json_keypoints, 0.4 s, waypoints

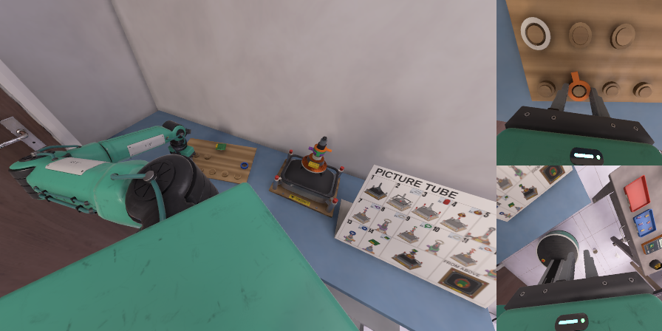R 454 -291 339, 1 0 -100, 17 -99 0, 18. L 125 722 29, 1 0 -100, 60 -80 1, 41. Base. Head 59 47. Camera 93 69 643, 35 58 -73, 86 -52 0
{"right": {"points": [453.0, -290.5, 459.2, 450.6, -272.2, 339.1, 457.1, -309.6, 339.3]}, "left": {"points": [124.3, 722.5, 149.4, 143.8, 697.4, 29.7, 107.0, 746.6, 29.1]}, "base": [0.0, 0.0, 0.000], "head": [1.030, 0.819]}

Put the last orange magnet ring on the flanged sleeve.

{"right": {"points": [452.9, -290.4, 459.2, 450.4, -272.2, 339.1, 456.9, -309.6, 339.4]}, "left": {"points": [139.8, 708.3, 183.1, 154.8, 686.0, 63.4, 127.0, 729.5, 62.9]}, "head": [1.027, 0.819]}
